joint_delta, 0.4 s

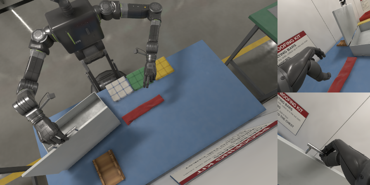R joints 77 39 -37 76 53 -65 9, 679 -290 1287, 45 10 -88, 87 18 47, 0, tips 16 47 121, 23 51 125, 5 43 120, -10 43 56, -22 42 51. L joints 65 67 -69 106 80 -26 7, 539 221 1097, 34 -34 -88, -75 46 -47, 60, tips 15 -9 124, 24 -84 125, 6 -84 125, -10 -40 66, -22 -39 59. Torso joints 390. Base. Camera 935 14 2019, -36 13 -92, 48 87 -6

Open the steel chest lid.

R516471493447489526477500t504526485i494478488m500494497r500500500l500500500 L500500500499501501499501t500500500i500500500m500500500r500500500l501500500 B500500500
